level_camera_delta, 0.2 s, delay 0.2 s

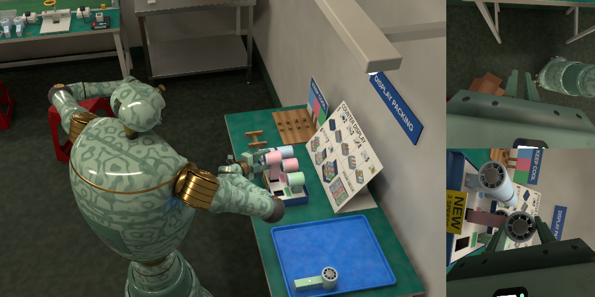R 155 1298 1225, 80 17 58, -7 -93 37, 56. L -323 1276 1451, 43 90 -3, -7 0 -100, 14. Base. Camera 1489, -2 71 70, 100 2 0

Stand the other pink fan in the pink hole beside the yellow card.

R501508504500500500490 L500500500 B500500500
